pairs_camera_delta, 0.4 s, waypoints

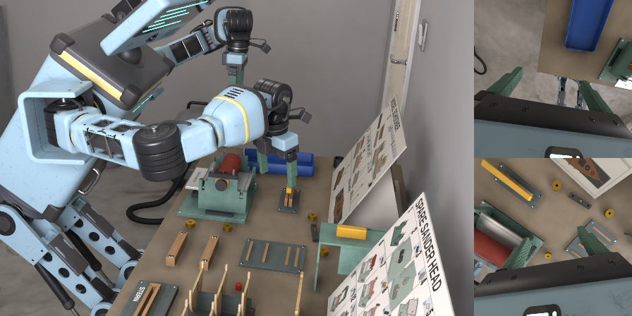R 98 41 1518, 9 87 49, 64 33 -70, 90. L -3 -210 1931, -4 92 38, -18 37 -91, 110. Base. Camera 752, 4 -92 -38

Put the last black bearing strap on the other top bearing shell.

R: position x=+82 y=+76 z=-3 rotation rx=-4.9 ry=+25.9 rz=+17.6 | L: position x=+0 y=+0 z=+0 rotation rx=-0.1 ry=+0.0 rz=+0.0 | base forward=+0 left=+0 turn_left=+0.0
